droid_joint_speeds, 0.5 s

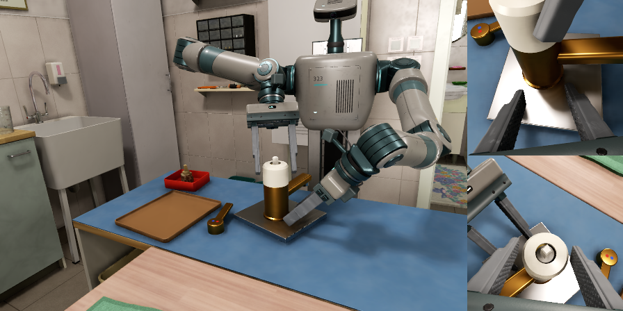R joints 111 32 -110 107 -110 58 68, 720 -102 141, 57 16 -80, 27 -96 0, 74. L joints 67 5 -40 52 -98 93 -69, 730 -54 32, -17 -67 -73, -97 25 0, 57. Torso joints 601. Base. Camera 1423 53 400, -90 -33 -30, -33 94 -6

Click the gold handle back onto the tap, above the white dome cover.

[0.08, 0.06, 0.00, -0.22, 0.22, 0.06, -0.22, 0.42, 0.00, 0.00, 0.00, 0.00, 0.00, 0.00, 0.00, 0.55, 0.000, 0.000, 0.000, 0.000]
